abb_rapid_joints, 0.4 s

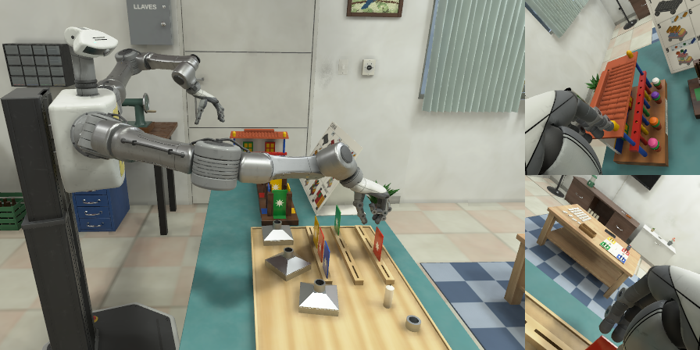R joints 67 70 -74 80 58 -46 54, 797 -496 137, 10 -2 -100, 97 -22 10, 19, tips 16 33 134, 26 68 135, 7 68 135, -11 43 71. L joints 92 96 -77 125 -104 74 -112, 512 332 266, 0 0 -100, -97 -26 0, 104, tips 9 10 133, 25 -112 135, 6 -113 135, -11 -113 131. Torso joints 693. Base. Camera 153 -1310 649, 33 87 -36, 94 -35 1
T_ROB_R: MoveAbsJ [66.6,70.1,-74.5,80.3,58.4,-45.7,54.1], vmax, fine, tool0;
T_ROB_R: g_MoveTo 18.9;
T_ROB_R: Set_thumb [15.6,33.0,134.3];
T_ROB_R: Set_index [26.0,67.8,135.0];
T_ROB_R: Set_middle [7.3,68.3,135.5];
T_ROB_R: Set_ring [-10.6,43.2,71.1];
T_ROB_L: MoveAbsJ [91.9,95.7,-77.0,124.8,-103.7,73.6,-111.6], vmax, fine, tool0;
T_ROB_L: g_MoveTo 103.7;
T_ROB_L: Set_thumb [8.8,9.9,133.1];
T_ROB_L: Set_index [24.9,-112.5,134.8];
T_ROB_L: Set_middle [6.5,-112.6,135.3];
T_ROB_L: Set_ring [-11.4,-113.2,131.3];
Set_torso [692.9];
Set_base [0.0,0.0,0.0];

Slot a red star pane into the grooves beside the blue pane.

T_ROB_R: MoveAbsJ [67.7,67.6,-76.0,72.5,59.8,-44.9,53.6], vmax, fine, tool0;
T_ROB_R: g_MoveTo 19.3;
T_ROB_R: Set_thumb [15.8,33.0,134.3];
T_ROB_R: Set_middle [7.3,67.5,135.4];
T_ROB_R: Set_ring [-10.6,43.1,71.1];
T_ROB_L: MoveAbsJ [91.8,95.8,-77.0,124.9,-103.8,73.5,-111.4], vmax, fine, tool0;
Set_torso [694.4];
Set_base [0.0,-0.1,0.0];
